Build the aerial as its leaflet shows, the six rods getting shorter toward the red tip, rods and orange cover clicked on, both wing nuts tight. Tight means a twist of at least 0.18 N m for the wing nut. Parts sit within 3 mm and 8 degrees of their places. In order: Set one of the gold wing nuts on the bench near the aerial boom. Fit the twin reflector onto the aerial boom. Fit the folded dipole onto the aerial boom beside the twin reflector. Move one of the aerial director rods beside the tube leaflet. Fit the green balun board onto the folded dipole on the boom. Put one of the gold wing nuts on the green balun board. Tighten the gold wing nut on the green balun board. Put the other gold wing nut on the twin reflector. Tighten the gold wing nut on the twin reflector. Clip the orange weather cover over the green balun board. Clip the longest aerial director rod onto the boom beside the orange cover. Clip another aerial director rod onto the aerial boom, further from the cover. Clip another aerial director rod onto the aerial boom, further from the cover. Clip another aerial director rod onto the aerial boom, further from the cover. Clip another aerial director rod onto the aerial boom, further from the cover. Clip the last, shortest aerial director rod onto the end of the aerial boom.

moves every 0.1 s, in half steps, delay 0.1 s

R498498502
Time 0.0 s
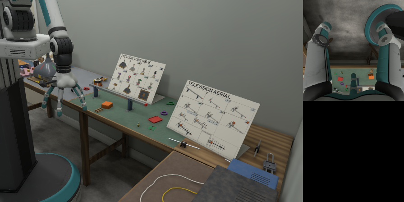C524 R413612483500600500498500600158t500410647i585472647m553573647r447573647l415472647e372465523

R498502502
R498514500e500516500
R498528500e498532500
R498540502e500542500
R498548502e504546496
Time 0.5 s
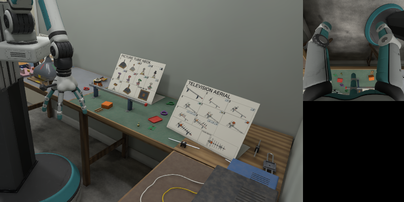C524 R412617483500600500498500600158t500410647i585472647m553573647r447573647l415472647e372469523

R498548500e504546496
R498544500e502544498
R498540502e500540500
R498536502e500538502
R500536500e500538502
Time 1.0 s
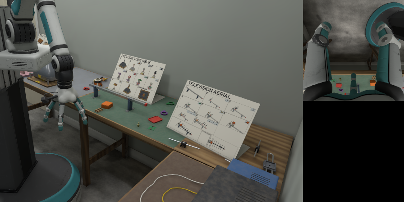C524 R412630483500600500498500600158t500410647i585472647m553573647r447573647l415472647e373481522

R500538500e500540500
R498538502e500540500
R498532502e498536504
R498522500e493530507
hold
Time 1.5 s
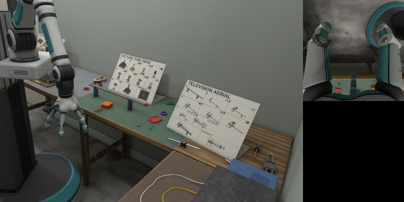C524 R413641483500600500498500600158t500410647i585472647m553573647r447573647l415472647e372494523

hold
hold
hold
hold
B500500501
B498503511
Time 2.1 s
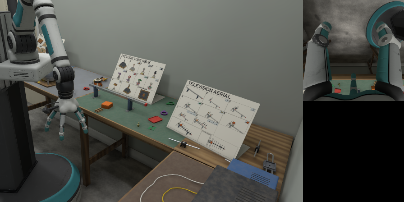C524 R413641483500600500498500600158t500410647i585472647m553573647r447573647l415472647e372494523

B495508528
B492513543
B491515551
B492514550
B494510540
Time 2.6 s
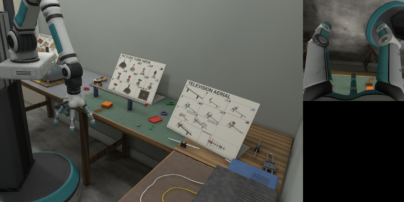C524 R419641503500600500484500599158t500410647i585472647m553573647r447573647l415472647e373494538

B496506522
hold
hold
hold
hold
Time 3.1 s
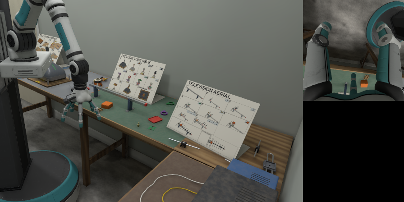C524 R421641510500600500479500598158t500410647i585472647m553573647r447573647l415472647e373494542

hold
R497478516500502500500t500502500i498501500m499498500r501498500l502501500
R497460537500504500500t500505500i495502500m497496500r503496500l505502500
R497462566500506500500t500509500i492503500m495493500r505493500l508503500
R496474591502506501500t500510500i490503500m494492500r506492500l510503500
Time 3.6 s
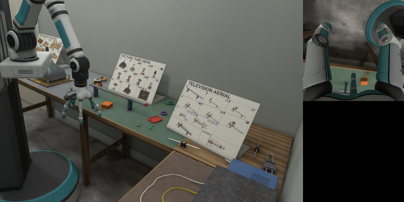C524 R421636516500600500481500598156t500414647i582474647m551570647r449570647l418474647e369489548

R497486601502508499500t500510500i490503500m494491500r506491500l510503500
R496496603502508499500t500507500i490503500m494491500r506491500l510503500
R496498603504508501500t500506500i490503500m494491500r506491500l510503500
R496498603504510501500t500505500i490503500m493491500r507491500l510503500
R496500603502510501500t500506500i490503500m493491500r507491500l510503500
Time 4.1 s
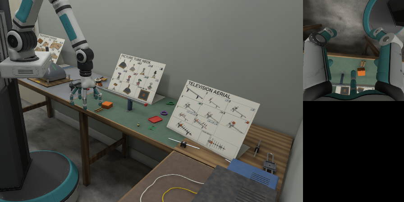C524 R420633541500600501488499599129t500426647i568478647m542558647r458558647l432478647e367485559

R496500603502510499500t500507500i490503500m493491500r507491500l510503500
R496500605504510499500t500508500i489504500m493491500r507491500l511504500
R496498605504512499500t500508500i489504500m493491500r507491500l511504500
R496498603504512499500t500509500i489504500m493491500r507491500l511504500
R499498602504512499500t500509500i489503500m493490500r507490500l511503500
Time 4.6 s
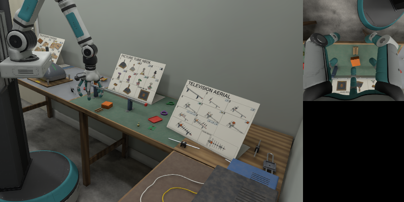C524 R419633574500600502499498600097t500438647i552483647m531543647r469543647l448483647e366484573

R498498604504512501500t500508500i489503500m493490500r507490500l511503500
R498500604504512501500t500509500i489504500m493490500r507490500l511504500
R498500604504512499500t500510500i488504500m493490500r507490500l512504500
R498498604504512499500t500511500i488504500m493490500r507490500l512504500
R499498602504512499500t500511499i488504499m493490499r507490499l512504499
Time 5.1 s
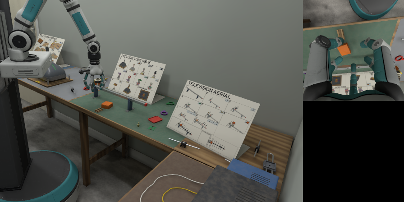C524 R419633600500600504510496599068t500450647i538488647m522531647r478531647l462488647e366484583

R497498601504512499500t500511499i489504499m496495499r504495499l511504499
R496498603506514500500t500512500i494502500m496495500r504495500l506502500
R498498604506514500500t500512500i495501500m497496500r503496500l505501500
R498498604504512499500t500511500
R497500601504512499500t500503498i493502497m496494497r504494497l507502497
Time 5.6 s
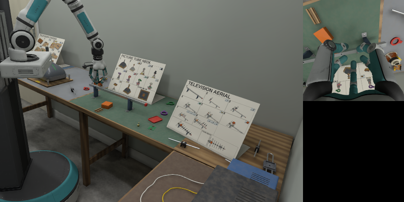C524 R418633632502600507524493597038t500470647i524492647m515521647r485521647l476492647e367488598

R497498601504512499500t500513494i480507489m487483489r513483489l520507489
R499498602504512499500t500502500i501500500m501500500r499500500l499500500
R498498604504512499500t500503500i497501499m498497499r502497499l503501499
R496498603502512499500t500509496i490503494m494491494r507491494l510503494
R497498601502512499500t500498502i507498503m504506503r496506503l493498503
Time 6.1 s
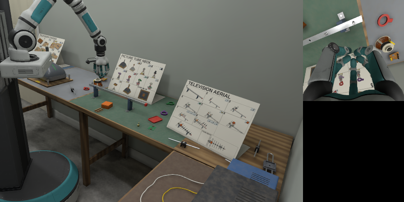C524 R418633662503600508535491593022t500477645i516495644m510514644r490514644l484495644e367495612

R497498601504512499500t500497503i509497504l491497504
R497498601504512499500
R497498601504510499500
R497498601502510499500
R499496600502510499500
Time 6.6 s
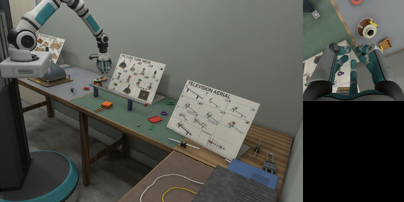C524 R418633691505599510545489589031t500476647i522493646m514519646r486519646l478493646e367505626

R508496600504510499500
R514498598502510499500
R528500594502508499500
R540508589502508499500
R540536568502508499500
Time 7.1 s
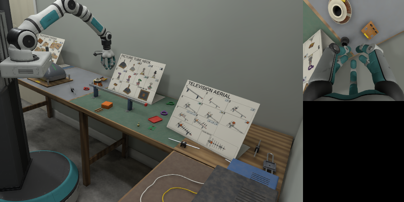C524 R423634719507599510553488584032t500476647i523492646m514519646r486519646l477492646e371524639

R532562547504508499500
R518566524
R506556508502504499500
R500532500
R499512498
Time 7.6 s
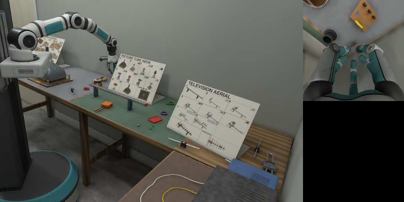C524 R429649729507599510558487581032t500476647i523492646m514519646r486519646l477492646e374542645

hold
hold
hold
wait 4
R497494495
R495494494
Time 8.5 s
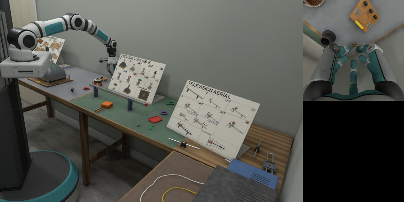C524 R429650728508599511558487581032t500476647i523492646m514519646r486519646l477492646e374542645

hold
hold
hold
R500514500
R502532501501498498500
R502540501
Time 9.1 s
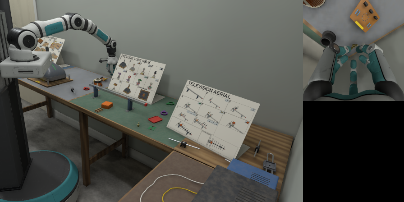C524 R429652728508599511557487581032t500476647i523492646m514519646r486519646l477492646e374545645

R501538502
R501536502
R499532502
R500524500
R500516500
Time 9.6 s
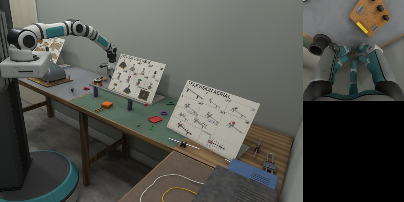C524 R430662729508599511557486581032t500476647i523492646m514519646r486519646l477492646e375552646

R500506500
R499500498
hold
hold
Rt500503499i499501500m499499500r501499500l501501500
Rt500506499i496502500m497496500r503496500l504502500
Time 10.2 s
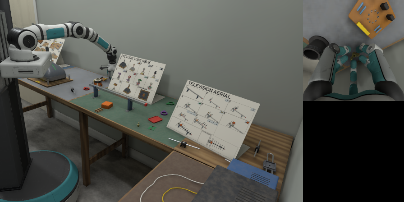C524 R430665730508599511557486581032t500476647i523492646m514519646r486519646l477492646e375555646

Rt500506500
Ri496501500m497496500r503496500l504501500
Rt500504500i495501500m497496500r503496500l505501500
Rt500505500m497496500r503496500
Rt500505500i495501500m497496500r503496500l505501500
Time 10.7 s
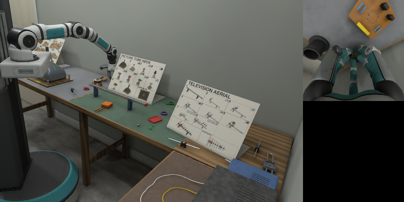C524 R430665730508599511557486581017t500484647i517494647m510514647r490514647l483494647e375555646

Rt500505500i495502500m497496500r503495500l505502500
Rt500505500i495502500m497495500r503495500l505502500
Rt500505500i495502500m500499500r500499500l505502500
Rt500505500i494502499m500500499r500500499l506503499
Rt500506500i493503499l507503499
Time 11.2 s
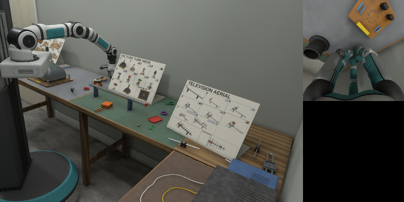C524 R430665730508599511557486581010t500490648i512495648m509512648r491512648l487495648e375555646

Rt500506499i492503500l508503500
Rt500503499i491503501l509503501
Rt500505497i492502496m497493497r503493497l508502496
Rt500509494i488503490m494489494r506489494l512503490
Rt500510494i488503489m493489494r507489494l513503489
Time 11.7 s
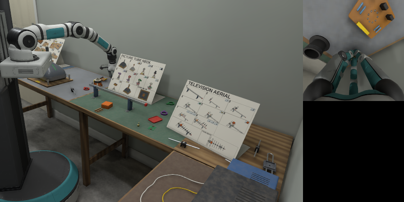C524 R430664730508599511557486581010t500491648i510497651m508513647r492513648l490497651e375555646

Rm494490494l512503491
Rr506490494
hold
hold
R499494498
R499492498
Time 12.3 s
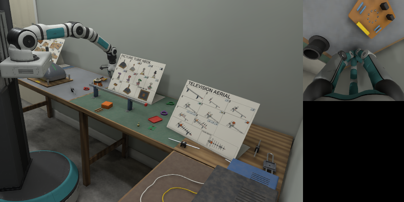C524 R430665730508599511557486581008t500493647i510497648m508512647r492512647l490497648e375555646

R497488497
R497486495
R497484495
R497484497
R499488498
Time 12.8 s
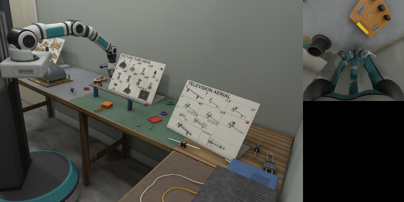C524 R430661729508599511557486581007t500493647i510497648m507512647r493512647l490497648e375552646

hold
hold
hold
R497468497
R497436497499498502500m496490495
R494410492
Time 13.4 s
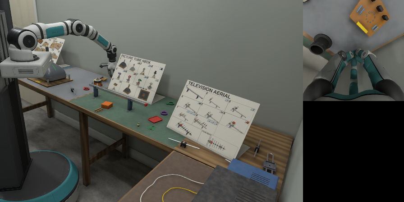C524 R430659729508599511557486581007t500493647i510497648m507512647r493512647l490497648e375549646

R485404479499498502500
R470408460498496499500r504490495
R456426439498496501500
R446454423498496501500
R441478411498496501500
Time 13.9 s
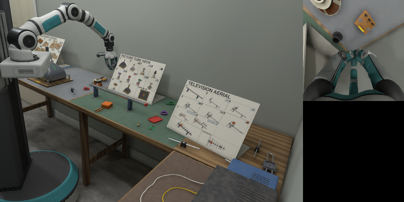C524 R422634719507599511554487583007t500493647i510497648m507512647r493512647l490497648e369518636

R446492402498496501500
R459496398497496503500
R478498393497496503500
R497498391498496501500
R516498392498494501500
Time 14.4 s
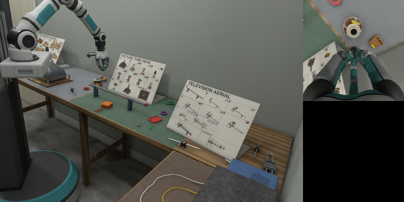C524 R411633691506599510551489585007t500493647i510497648m507512647r493512647l490497648e364500623

R529498396496494501500
R537498398496496501500
R541498399498496501500
R543498398498496501500
R543496398498494501500
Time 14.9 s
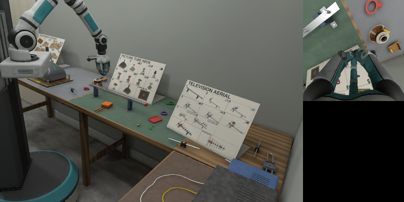C524 R419633666504600508547491588007t500493647i510497648m507512647r493512647l490497648e368495612

R541498397496494501500
R543498398496496501500
R542498400496496501500
R541498397498494501500
R541498397498494501500
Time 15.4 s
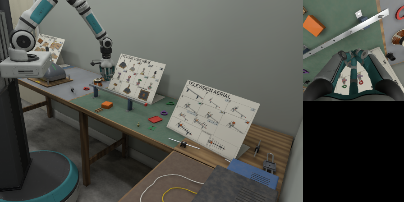C524 R432633637502600506543494590007t500493647i510497648m507512647r493512647l490497648e373493600

R542498400496496499500
R542498400496496499500m497490495
R543498398496496501500
R543498398498496501500
R542500400498496499500
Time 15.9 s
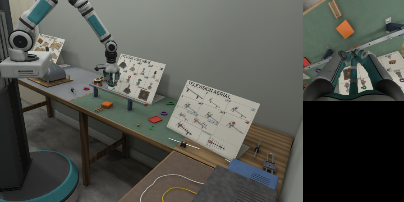C524 R445633606501600504538496592007t500493647i510497648m507512647r493512647l490497648e380494585

R542498400496496499500
R541500399496496501500r503489495
R541508399498496499500
R541520404498496499500
R535546419496496499500r503490494
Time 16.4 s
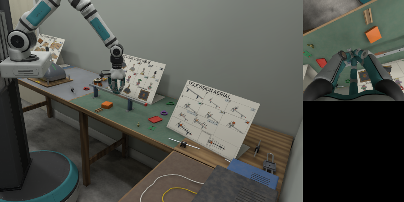C524 R457635579500600502534498594007t500493647i510497648m507512647r493512647l490497648e388499573

R525572437496496499500
R514590460
R506598481498498499500
R501586496498498499500
R498564499
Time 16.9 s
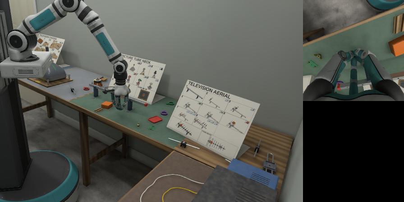C524 R462657566499600501531500595007t500493647i510497648m507512647r493512647l490497648e401515569

R498536501
R498514501
hold
R498498499
hold
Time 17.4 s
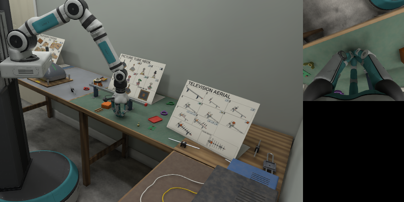C524 R462664566500600500531500595007t500493647i510497648m507512647r493512647l490497648e403518569

hold
Rm497489495
hold
R499500502r503490495
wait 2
R498500499
Rm497490494
Rt500506497i491503495m498492496r502492497l509503495
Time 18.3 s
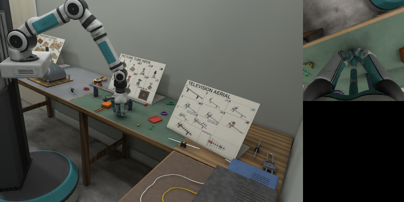C524 R462664566500600500531500595006t500493647i510497648m507511647r493511647l490497648e403518569

Rt500502499i497501498m499497499r501497499l503501498
Rt500499500i501500500m500500501r500501500l499500500
Rm501500500
Rt500500499m501500499r499501499
Rt500500499i500500499m501501499l500500499
Rt500498499i502499499m502502499r498502499l498499499
